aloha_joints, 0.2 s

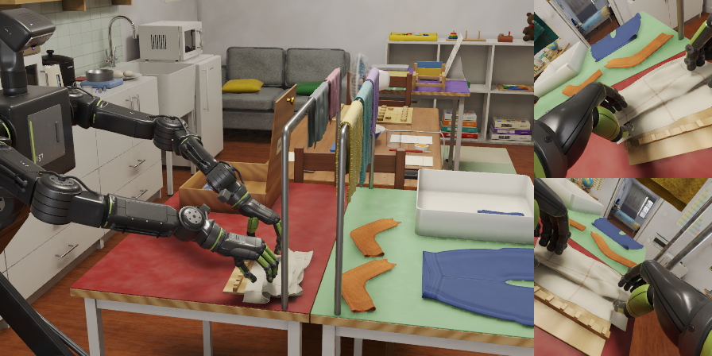R joints 76 28 -98 63 -143 23 -114, 712 -132 830, 31 19 -93, 93 15 34, 27, tips 15 26 124, 21 68 125, 4 68 125, -13 68 122, -27 71 109. L joints 77 8 -94 53 44 -52 75, 691 29 824, 11 -11 -99, -98 -16 -9, 34, tips 15 -22 124, 21 -71 125, 4 -72 125, -12 -72 122, -27 -74 109. Torso joints 384. Base. Camera 1047 -1532 1527, -21 93 -30, 98 22 -1
[1.352, 0.137, -1.649, 0.928, 0.774, -0.911, 1.317, 0.36, 0.015, -0.022, 0.124, 0.021, -0.071, 0.125, 0.004, -0.072, 0.125, -0.012, -0.072, 0.122, -0.027, -0.074, 0.109, 1.327, 0.487, -1.704, 1.105, -2.498, 0.405, -1.992, 0.28, 0.015, 0.026, 0.124, 0.021, 0.068, 0.125, 0.004, 0.068, 0.125, -0.013, 0.068, 0.122, -0.027, 0.071, 0.109, 0.384, 0.000, 0.000, 0.000]

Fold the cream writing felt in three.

[1.349, 0.136, -1.650, 0.926, 0.771, -0.909, 1.319, 0.36, 0.015, -0.022, 0.124, 0.021, -0.071, 0.125, 0.004, -0.072, 0.125, -0.012, -0.072, 0.122, -0.027, -0.074, 0.109, 1.324, 0.486, -1.704, 1.101, -2.499, 0.404, -1.992, 0.29, 0.015, 0.025, 0.124, 0.021, 0.067, 0.125, 0.004, 0.068, 0.125, -0.013, 0.069, 0.122, -0.027, 0.070, 0.109, 0.384, 0.000, 0.000, 0.000]
